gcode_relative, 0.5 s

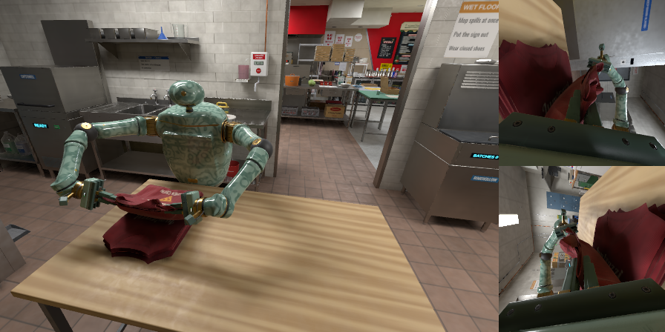R 601 -102 966, -2 98 -20, 33 -18 -93, 8. L 602 120 964, 0 -98 -22, -34 -20 92, 8. Base. Camera 1201 536 1467, -88 -17 -43, -20 98 2

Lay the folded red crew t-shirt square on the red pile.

T1 G91 G1 X26.6 Y0.4 Z-38.7 A-1.4 B2.3 C-0.5 S4.7
T2 G91 G1 X27.0 Y0.0 Z-39.9 A1.4 B2.6 C0.7 S4.4
